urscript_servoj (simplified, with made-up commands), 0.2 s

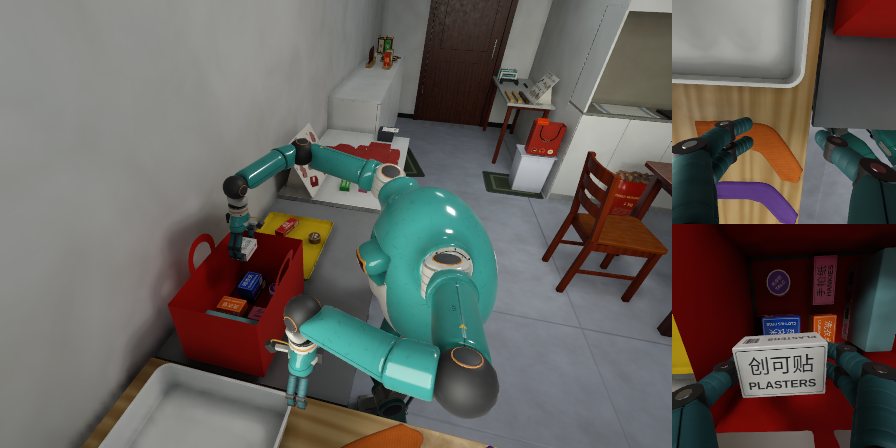R joints 104 58 -81 86 100 -86 -17, 544 -190 232, 0 0 -100, 40 92 0, 78, tips 0 -50 145, 12 45 147, -12 45 147. L joints 104 96 -88 124 -78 79 -65, 385 322 231, 0 0 -100, -40 -92 0, 68, tips 0 43 146, 12 -42 147, -12 -42 147. Torso joints 457. Base. Camera 410 779 986, -15 -81 -57, -99 16 3
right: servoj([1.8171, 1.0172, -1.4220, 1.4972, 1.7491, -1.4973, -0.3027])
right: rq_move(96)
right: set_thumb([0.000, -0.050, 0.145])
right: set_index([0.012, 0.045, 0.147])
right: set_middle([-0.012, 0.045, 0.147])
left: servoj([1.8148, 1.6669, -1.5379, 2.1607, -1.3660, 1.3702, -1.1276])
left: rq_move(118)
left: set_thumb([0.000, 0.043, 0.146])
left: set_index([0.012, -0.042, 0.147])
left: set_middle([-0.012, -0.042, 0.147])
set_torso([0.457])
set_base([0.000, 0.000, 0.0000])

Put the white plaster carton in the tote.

right: servoj([1.7492, 0.9931, -1.4715, 1.5036, 1.6970, -1.3928, -0.2931])
right: rq_move(127)
right: set_thumb([0.000, -0.039, 0.145])
right: set_index([0.012, 0.035, 0.146])
right: set_middle([-0.012, 0.038, 0.147])
left: servoj([1.8154, 1.6681, -1.5374, 2.1613, -1.3651, 1.3702, -1.1281])
left: rq_move(117)
left: set_thumb([0.000, 0.043, 0.145])
set_base([0.000, 0.000, -0.0001])
